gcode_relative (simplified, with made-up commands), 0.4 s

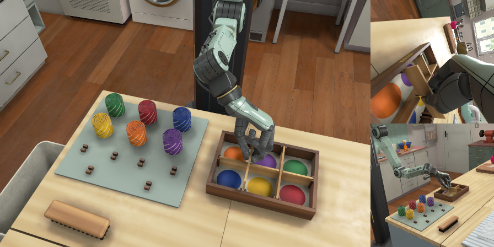R 702 -96 82, 50 -14 -85, 32 95 3, 0, tips 20 46 148, 30 65 150, 9 63 150, -14 52 68. Camera 1175 -313 801, -64 6 -76, 13 99 -3

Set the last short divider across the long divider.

G91 G1 X1.8 Y-1.0 Z-4.9 A0.3 B1.3 C0.0 S0.0
M100 (thumb) 0.2 -1.0 0.6
M100 (middle) -0.4 -1.2 -1.0
